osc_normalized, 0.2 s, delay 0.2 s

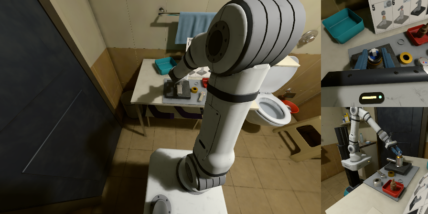R 627 57 158, 79 -20 -58, -25 -97 -1, 33. Base. Camera -3 155 622, 59 4 -80, 7 -100 0

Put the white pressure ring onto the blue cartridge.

[0.000, 0.000, -0.005, 0.000, 0.000, 0.000, 0.99, 0.000, 0.000, 0.000]
